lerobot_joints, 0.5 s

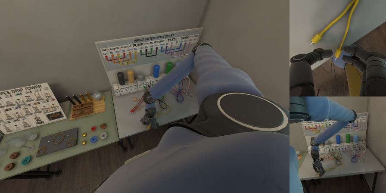R joints 74 54 -124 131 -55 -36 -55, 386 -280 28, 0 2 -100, -84 -54 -1, 26, tips 0 -25 159, 15 24 160, -15 24 160. Torso joints 876. Base. Head -34 52. Camera 118 -51 904, 51 -35 -79, -57 -82 0
{"j1.pos": 74.0, "j2.pos": 54.2, "j3.pos": -124.4, "j4.pos": 130.5, "j5.pos": -55.2, "j6.pos": -36.1, "j7.pos": -55.3, "grip.pos": 17, "thumb_x.pos": 0.0, "thumb_y.pos": -25.2, "thumb_z.pos": 158.6, "index_x.pos": 15.2, "index_y.pos": 23.6, "index_z.pos": 160.0, "middle_x.pos": -15.2, "middle_y.pos": 23.6, "middle_z.pos": 160.0, "t1.pos": 875.5, "forward.pos": 0.0, "left.pos": 0.0, "turn_left.pos": 0.0, "pan.pos": -34.4, "tilt.pos": 51.6}

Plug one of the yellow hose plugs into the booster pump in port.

{"j1.pos": 72.8, "j2.pos": 53.9, "j3.pos": -124.3, "j4.pos": 129.8, "j5.pos": -54.5, "j6.pos": -36.6, "j7.pos": -52.9, "grip.pos": 17, "thumb_x.pos": 0.0, "thumb_y.pos": -25.5, "thumb_z.pos": 158.3, "index_x.pos": 15.2, "index_y.pos": 23.7, "index_z.pos": 159.9, "middle_x.pos": -15.2, "middle_y.pos": 23.6, "middle_z.pos": 159.9, "t1.pos": 875.5, "forward.pos": 0.0, "left.pos": 0.0, "turn_left.pos": 0.0, "pan.pos": -34.4, "tilt.pos": 51.6}
